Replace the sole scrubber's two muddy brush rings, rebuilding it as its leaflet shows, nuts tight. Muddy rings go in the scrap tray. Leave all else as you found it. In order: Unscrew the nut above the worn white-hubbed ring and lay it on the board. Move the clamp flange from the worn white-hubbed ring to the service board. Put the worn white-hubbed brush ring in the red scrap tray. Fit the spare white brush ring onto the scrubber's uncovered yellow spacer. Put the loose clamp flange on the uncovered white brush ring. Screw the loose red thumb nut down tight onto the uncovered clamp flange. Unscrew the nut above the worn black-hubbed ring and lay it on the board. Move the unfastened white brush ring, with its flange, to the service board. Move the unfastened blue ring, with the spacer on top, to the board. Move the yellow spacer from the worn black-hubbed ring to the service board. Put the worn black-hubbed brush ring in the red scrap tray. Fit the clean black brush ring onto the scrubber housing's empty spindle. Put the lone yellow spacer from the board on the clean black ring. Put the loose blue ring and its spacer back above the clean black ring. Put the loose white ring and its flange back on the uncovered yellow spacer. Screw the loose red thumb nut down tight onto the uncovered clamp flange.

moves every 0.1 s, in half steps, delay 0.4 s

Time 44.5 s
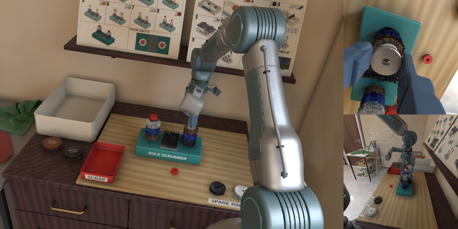C533 R540671501499600491488491401038e556555429

R444546431
R446556432
R449566437
R455574443
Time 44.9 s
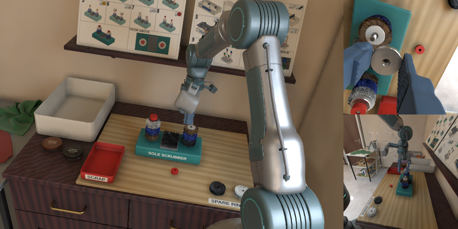C533 R533669494499600491488491401038e554550424

R461580448
R465586455
R474590466
R483588477
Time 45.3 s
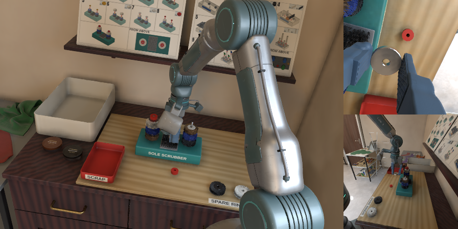C533 R522682480499600491488491401038e547550422

R492574485
R498554493
R503534497
R503520500501500501511
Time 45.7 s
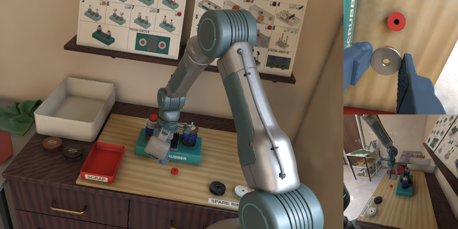C533 R515701472500600490487490401038e540558427

R503508497
hold
hold
R501500499
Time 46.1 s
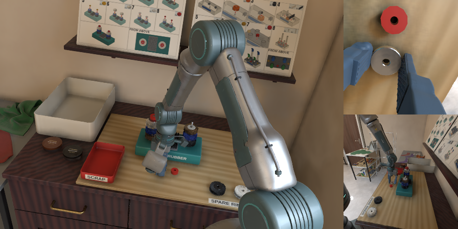C533 R514712471499600490488490401038e536565432

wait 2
R501498496
R501494493
R503480494
R503462497500500500519
R503438500
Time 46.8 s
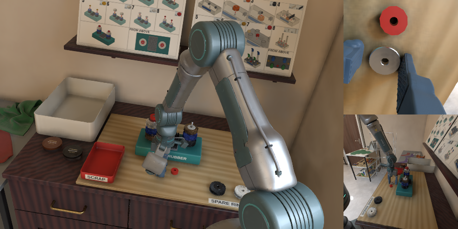C533 R514712471499600491487491401049e536566432

R504418501503500500500
R509404505
R513400509503500500500
R519400517504500498500
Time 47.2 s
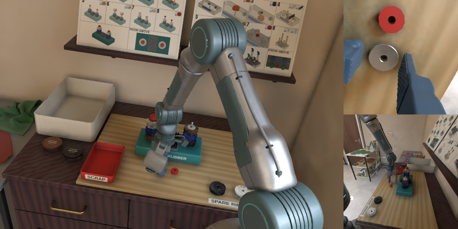C533 R514709471499600491488491401049e537563430

R528404525504500498500
R537412536504500498500
R548424549
R557444559504500498500
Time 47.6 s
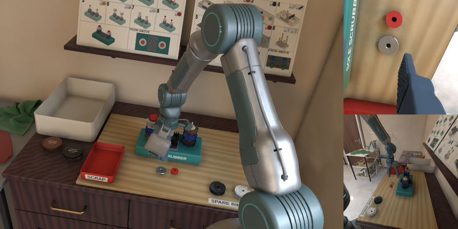C533 R516688472499600494488493401068e543549419

R564462566504500498500
R564484566504500498500
R560498562504500498500
R548506546
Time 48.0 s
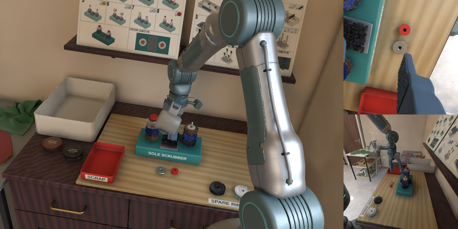C533 R522672480499600496488496401068e549545415

R533506529503500500500
R515504513
R506500503
hold
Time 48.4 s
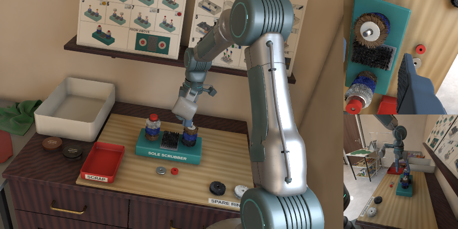C533 R535668494500600498488498401068e555547420

hold
R500510497
R500526497
R501544499
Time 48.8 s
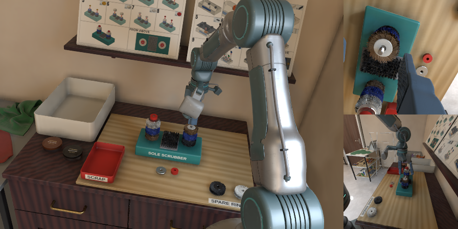C533 R539669498500600499488499401068e556549423

R501550499503500500500
R503546497
R503532497
R503518500
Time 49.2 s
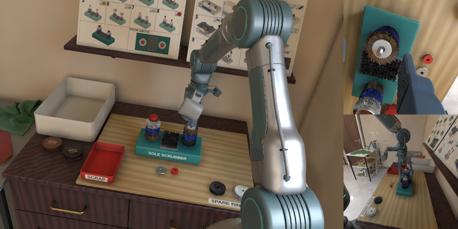C533 R539672498500600499488499401068e556550424

R502508504
hold
hold
hold
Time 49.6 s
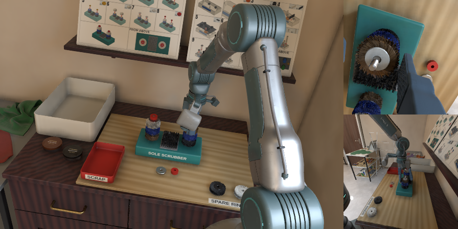C533 R539682498500600500488500401068e555554428

R501498499500500500460
R501498499500500500460
R501498499500500500460
R503498497500500500490
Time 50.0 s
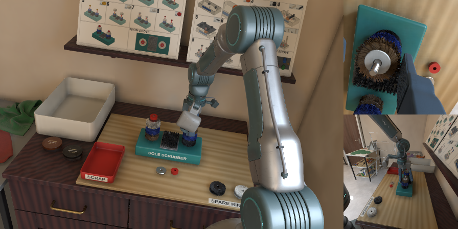C533 R539683499500600501488501401068e555555429

R503498497500500500490
R503498497500500500490
hold
hold
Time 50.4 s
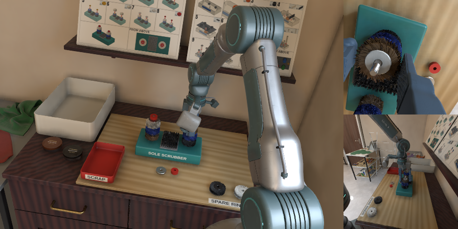C533 R539683499500600500488500401056e555555429

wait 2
R500478497
R500458497
R503432497
R501422496
R487430491
R469454483
R442484472
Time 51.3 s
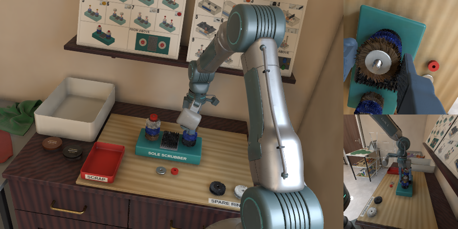C533 R539679499500600500488500401056e555553427

R419504462
R406518452
R401524448
R401530448
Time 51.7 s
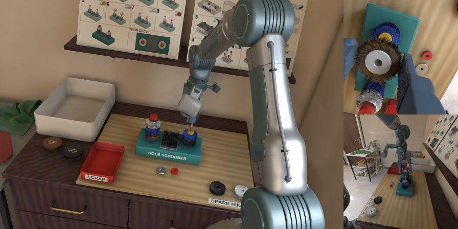C533 R536666497500600500488500401056e555547421

R404532451500498503500
R404536451
R406538452
R406540452
